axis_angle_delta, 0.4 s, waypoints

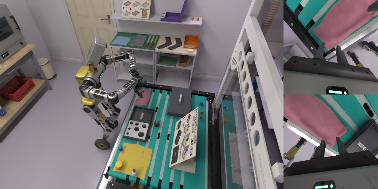R 497 -36 84, 13 0 -99, 77 -63 10, 36. L 467 115 83, 31 -1 -95, -78 -57 -24, 36. Base. Camera 826 -1231 1370, -18 68 -71, 98 21 -4

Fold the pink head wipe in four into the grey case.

right position: 3.5 3.0 -0.4; rotation: 0.15 -0.21 -0.97 23.6
left position: -0.3 -3.4 -0.3; rotation: -0.38 -0.40 0.83 25.4
base: -0.1 0.0 0.0
